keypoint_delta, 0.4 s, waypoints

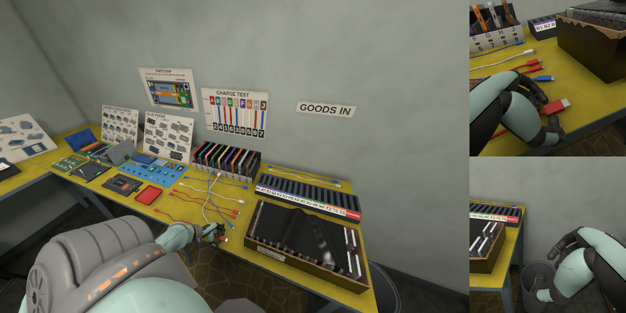R 456 449 -28, -40 82 41, 71 -1 70, 14, tips 14 21 91, 14 58 91, 6 37 62. L -77 666 313, 53 82 -21, -37 0 -93, 13, tips 14 -21 90, 14 -58 91, 5 -36 63. Base. Head 44 35. Camera 1464, -2 60 80, 100 4 0

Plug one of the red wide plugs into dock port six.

R500500501500500499500500499t500500500i500501500m500500500 L500501500502501506498501495t500496501i500504501m500500500 B500500500
